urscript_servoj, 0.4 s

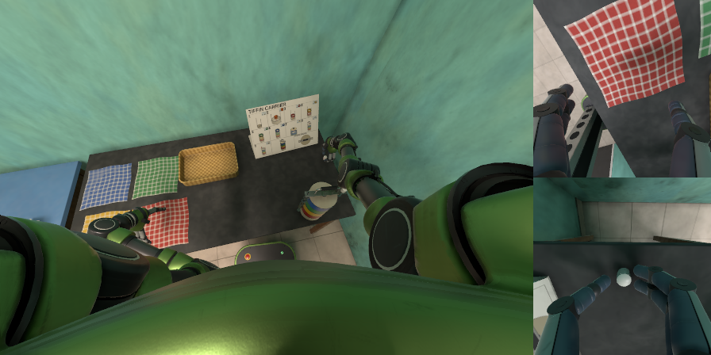R joints 24 37 26 40 -36 116, 647 -432 27, 0 0 -100, -98 -21 0, 32, tips 0 -25 145, 12 24 147, -12 24 147. L joints 61 -10 113 40 -94 105, 298 470 155, 0 0 -100, 94 -35 0, 126, tips 0 75 145, 12 -74 147, -12 -74 147. Torso joints 773. Base. Camera 95 -7 957, 43 -5 -90, -11 -99 0
servoj([0.4262, 0.6453, 0.4609, 0.6996, -0.6341, 2.0294]) # right
rq_move(191) # right
set_thumb([0.000, -0.025, 0.145]) # right
set_index([0.012, 0.024, 0.147]) # right
set_middle([-0.012, 0.024, 0.147]) # right
servoj([1.0730, -0.1794, 1.9742, 0.6949, -1.6493, 1.8249]) # left
rq_move(0) # left
set_thumb([0.000, 0.075, 0.145]) # left
set_index([0.012, -0.074, 0.147]) # left
set_middle([-0.012, -0.074, 0.147]) # left
set_torso([0.773])
set_base([0.000, 0.000, 0.0000])

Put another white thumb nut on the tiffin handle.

servoj([0.4260, 0.6239, 0.5144, 0.6720, -0.6577, 2.0632]) # right
servoj([1.0745, -0.1782, 1.9862, 0.6958, -1.6606, 1.8322]) # left
set_torso([0.763])
